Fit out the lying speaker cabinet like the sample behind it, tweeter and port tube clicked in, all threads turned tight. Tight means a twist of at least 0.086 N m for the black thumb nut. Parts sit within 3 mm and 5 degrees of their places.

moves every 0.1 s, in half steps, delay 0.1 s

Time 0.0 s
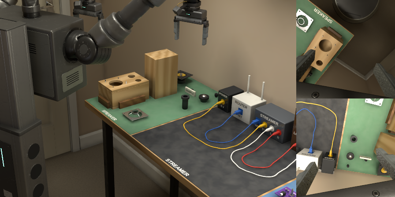C526 R542660713500600500415500552110e520582654 L440660739500600500415500552110e388581775

hold
R501500499
R508498486
R519498466500502497500e494498475
R531498441500502494500e490496458
R540500420498502493500e487496444
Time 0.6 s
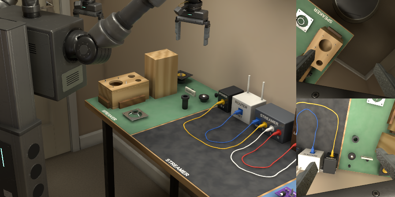C526 R544660710501600500415501553110e519582651 L440660739500600500415500552110e388581775

R541504401498502493500e484500432
R541512387498502496500e481504421
R537520377499502499500e481510416
R528528375e481516416
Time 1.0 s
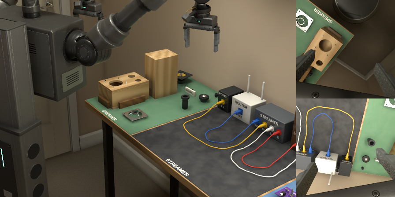C526 R552661691505600500416504554110e516582638 L440660739500600500415500552110e388581775

R518536376e480524417
R507542388499500501500e481526424
R499544402499498504500e486528434
R495542421500498506500e489526445
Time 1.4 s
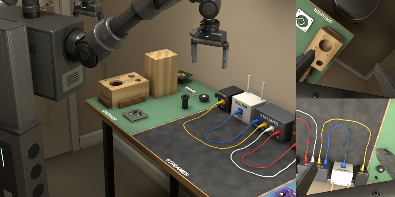C526 R557668666504600500416504554110e512587621 L440660739500600500415500552110e388581775

R493536441500498506500
R493526461499498504500
R494514480499498501500
hold
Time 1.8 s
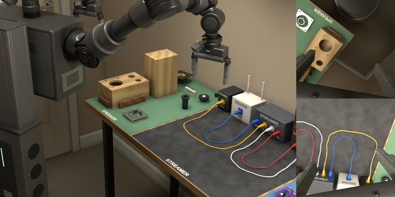C526 R556675653500600500415500553110e511591611 L440660739500600500415500552110e388581775

hold
hold
hold
hold
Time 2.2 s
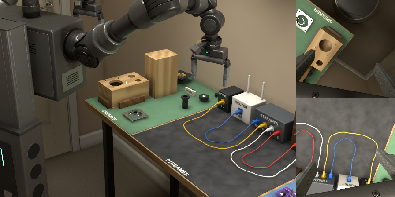C526 R555676653500600500415500552110e510592611 L440660739500600500415500552110e388581775

B500500495
B500500485
B500500472
R500500494 B500500460
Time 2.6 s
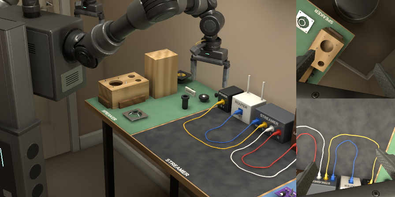C526 R554676648500600500416500555110e509592609 L441660738500600500416500555110e390581775

B500500449
B500500441
R499500499 L500500497 B500500434
B500500428
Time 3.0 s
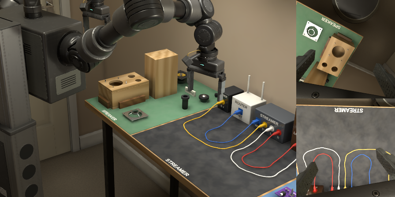C526 R547676621500600500426500568110e497592591 L450660728500600500426500567110e404581774

R499498499 B500500425
B500500425
R499500499 B500500426
B500500427
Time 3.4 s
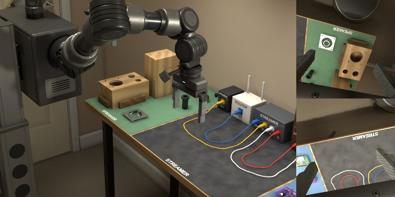C526 R530676586500600500444500583110e475592569 L460660712500600500443500582110e425581768

B500500433
B500500441
B500500451
R500498503 B500500460
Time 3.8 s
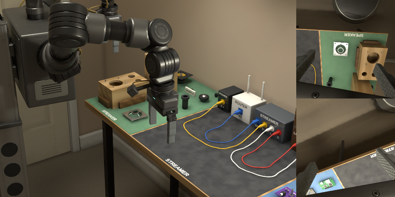C526 R508676560500600500461500592110e450592553 L465660697500600500461500592110e442581758

R502498504 B500500471
L500500503 B500500483
R504500504 L500500506
hold
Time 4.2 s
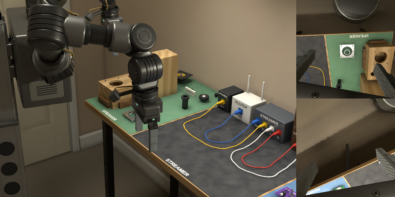C526 R499676551500600500468500595110e438592548 L466660691500600500468500595110e449581752

R500498503 L500500503
R499498501
hold
hold
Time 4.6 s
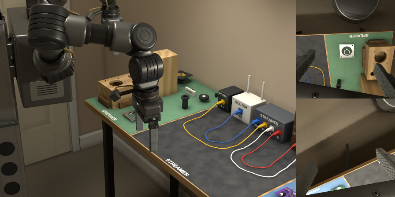C526 R500676552500600500468500595110e438592548 L466660692500600500468500595110e449581753

hold
hold
L503506525500498500480
L507510551500496500500
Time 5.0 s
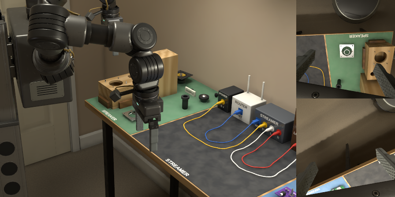C526 R500676552500600500468500595110e439592548 L466660692500600500468500595110e449581753

L512516578499492501500
L515522597499490501500e487508584
L517524607500490500500e474500586
L515522609500490500500e472506587
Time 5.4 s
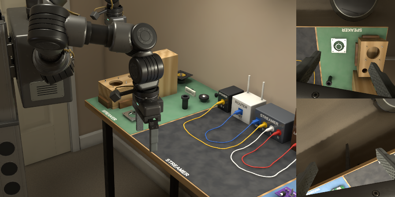C526 R500676552500600500468500595110e439592548 L469664709499600500462500593090e449583766

L515522609500490500500e475516587
L515524609500490500500
L518524608501490501500
L521526608501488501500
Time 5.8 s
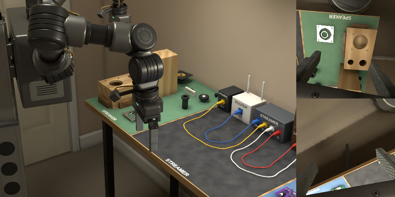C526 R500676552500600500468500595110e439592548 L472669731499600499456501590090e443585784

L522526607501484501500e465510557
L525526607499480501500e463508553
L531526604500476500500
L536528601500472500500
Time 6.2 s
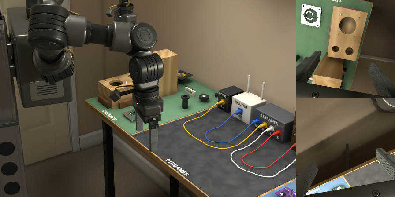C526 R500676552500600500468500595110e439592548 L477674753498600498445500584090e437589797

L543532597500464500500
L550534595499458501500
L557534591499450501500
L563536585501444501500
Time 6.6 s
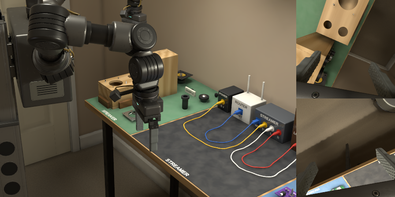C526 R500676552500600500468500595110e439592548 L486681773498600497425500567090e436596806

L571538576500436500500
L580540570500428500500
L585540562500422500500
L590542553499418499500
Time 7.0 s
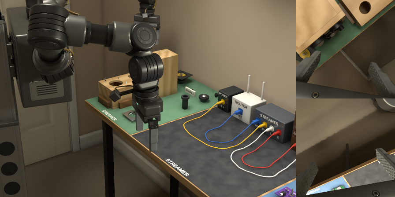C526 R500676552500600500468500595110e439592548 L501689788498600495403500526090e442605807

L593544547497418500500
L594548543496418499500
L593552533497422497500
L591558526496426496500
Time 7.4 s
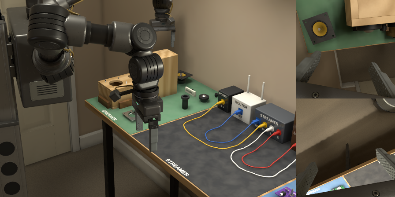C526 R500676552500600500468500595110e439592548 L519698798501600492405499469090e455617800

L584566508494440494500
L575574488493454493500
L560574474496468493500
L546566472496478493500
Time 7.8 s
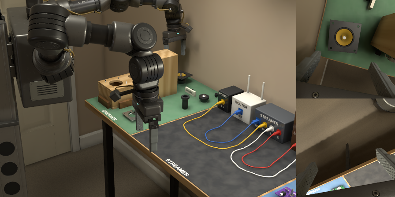C526 R500676552500600500468500595110e439592548 L535712800507599490424499435090e468635786

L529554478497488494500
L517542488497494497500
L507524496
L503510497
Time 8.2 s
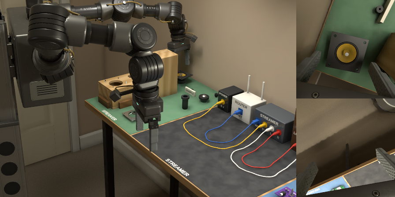C526 R500676552500600500468500595110e439592548 L540722796510599489430499429090e472645779

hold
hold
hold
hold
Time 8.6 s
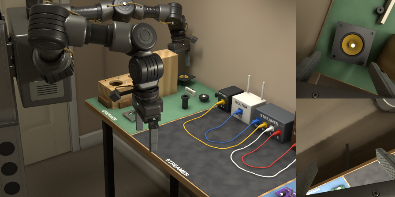C526 R500676552500600500468500595110e439592548 L540723796511599489430500429090e472647779

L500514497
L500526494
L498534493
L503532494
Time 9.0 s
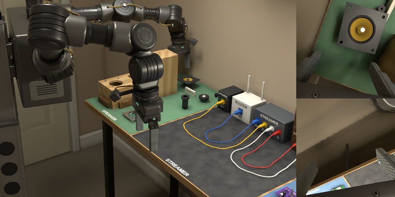C526 R500676552500600500468500595110e439592548 L540726796511599489430499429090e472648779

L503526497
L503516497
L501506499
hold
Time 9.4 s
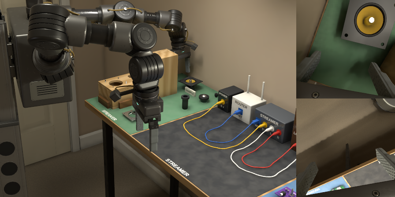C526 R500676552500600500468500595110e439592548 L540731795511599489430499429090e473652778

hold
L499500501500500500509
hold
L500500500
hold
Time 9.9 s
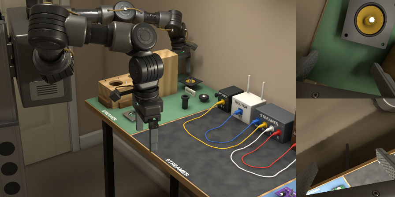C526 R500676552500600500468500595110e439592548 L540731795511599489430499429099e473652778

L500496500
L500480500
L500460497499502499500
L511450483497506497500e501466499
L520450467496508496500e507474481
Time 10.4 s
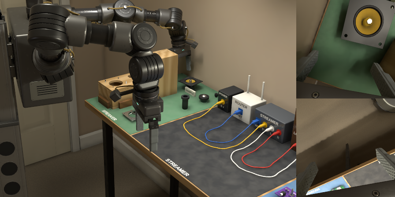C526 R500676552500600500468500595110e439592548 L540727795511599488429500429099e472649779

L530460451494504494500e512488467
L533470445496500496500
L528488444496498496500
L521502449496496496500
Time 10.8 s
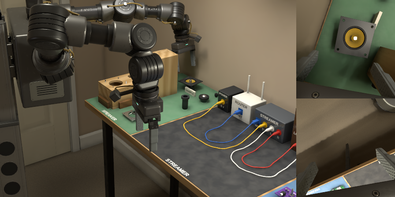C526 R500676552500600500468500595110e439592548 L546719786514598485427500431099e474646773

L512518464
L505524483
L501520496499500499500
hold
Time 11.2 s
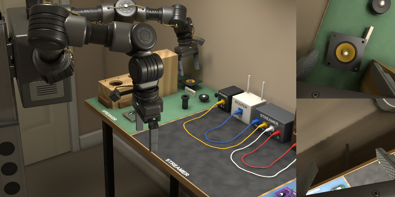C526 R500676552500600500468500595110e439592548 L549721778516597483428500430099e475647769

hold
hold
hold
L503514497
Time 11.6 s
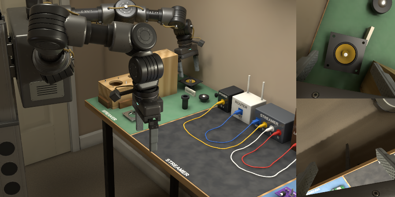C526 R500676552500600500468500595110e439592548 L549722778516597483428500430099e475648770

L503528494
L504534493
L506532494
L504526496
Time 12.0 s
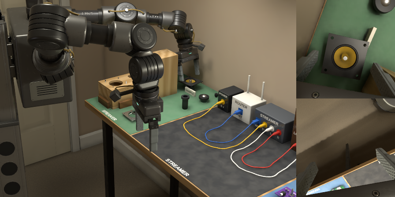C526 R500676552500600500468500595110e439592548 L549728777516597483428499430099e475651769

L503518497
L501510499
hold
hold
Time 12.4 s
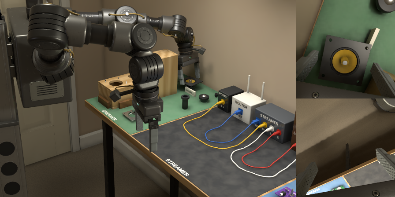C526 R500676552500600500468500595110e439592548 L550731776516597483428500430099e475654768

hold
L500498500500500500495
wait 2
L500500500500500500495
hold
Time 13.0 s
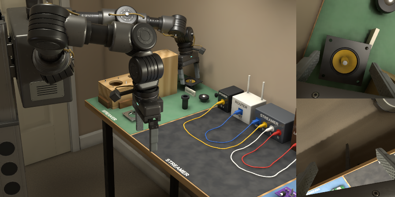C526 R500676552500600500468500595110e439592548 L550731776516597483428499430089e475654767

L500500500500500500495
hold
L499500501500500500495
hold
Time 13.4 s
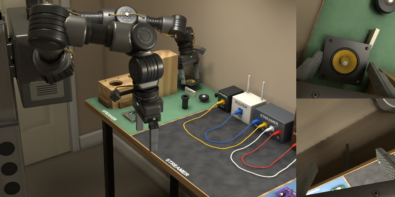C526 R500676552500600500468500595110e439592548 L550731776516597483428500430081e475654767

L499500501500500500495
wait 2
L500488500e501496496
L500464500e504480496
L500436500e501458501
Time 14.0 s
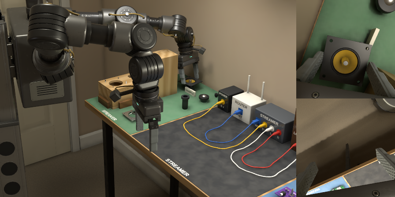C526 R500676552500600500468500595110e439592548 L550730777516597482428499430081e475654767

L500412500e500442503
L499402501e497436503
L499398499e497434500
L497400500e496436499
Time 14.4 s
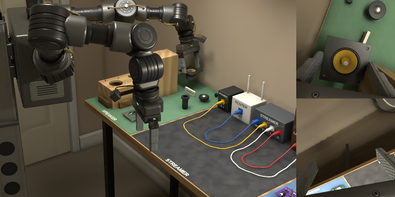C526 R500676552500600500468500595110e439592548 L550715777516597483428500430081e476644768

L494398497500502500500e493434496
L487400493500504500500e489432497
L477402486500508500500
L460410478500516500500e468412533
